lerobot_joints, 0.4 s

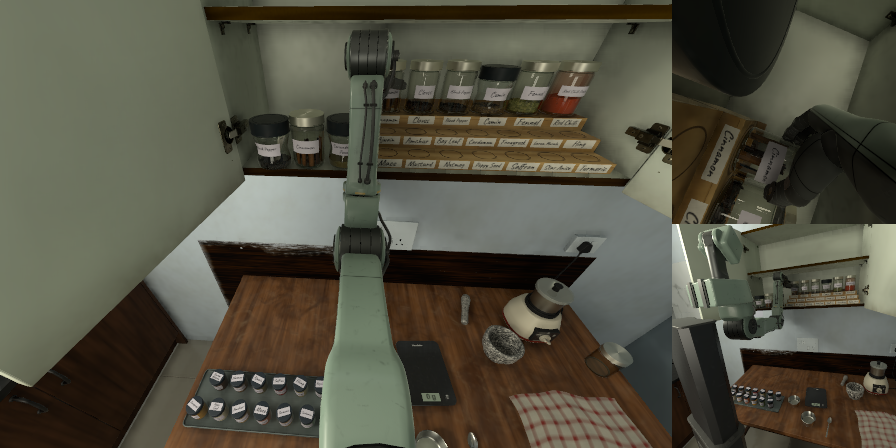R joints -20 75 88 -6 -82 -74, 837 211 900, 88 -39 -27, 42 90 9, 70, tips 20 11 149, 28 99 150, 5 101 150, -16 103 146. Torso joints 771. Base. Head 24 38. Camera 109 35 1004, 72 32 -62, 40 -92 0
{"j1.pos": -20.0, "j2.pos": 74.6, "j3.pos": 88.4, "j4.pos": -6.2, "j5.pos": -82.4, "j6.pos": -74.5, "grip.pos": 61, "thumb_x.pos": 19.9, "thumb_y.pos": 11.1, "thumb_z.pos": 148.6, "index_x.pos": 27.6, "index_y.pos": 99.1, "index_z.pos": 150.1, "middle_x.pos": 5.1, "middle_y.pos": 101.2, "middle_z.pos": 150.1, "ring_x.pos": -16.3, "ring_y.pos": 102.9, "ring_z.pos": 145.6, "t1.pos": 771.3, "forward.pos": 0.0, "left.pos": 0.0, "turn_left.pos": 0.0, "pan.pos": 23.8, "tilt.pos": 38.0}

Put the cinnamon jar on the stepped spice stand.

{"j1.pos": -20.0, "j2.pos": 74.6, "j3.pos": 88.4, "j4.pos": -6.2, "j5.pos": -82.5, "j6.pos": -74.5, "grip.pos": 65, "thumb_x.pos": 19.8, "thumb_y.pos": 7.5, "thumb_z.pos": 148.7, "index_x.pos": 27.6, "index_y.pos": 102.5, "index_z.pos": 150.1, "middle_x.pos": 5.2, "middle_y.pos": 104.6, "middle_z.pos": 150.2, "ring_x.pos": -16.3, "ring_y.pos": 106.0, "ring_z.pos": 145.7, "t1.pos": 771.3, "forward.pos": 0.1, "left.pos": 0.0, "turn_left.pos": 0.0, "pan.pos": 23.8, "tilt.pos": 38.0}
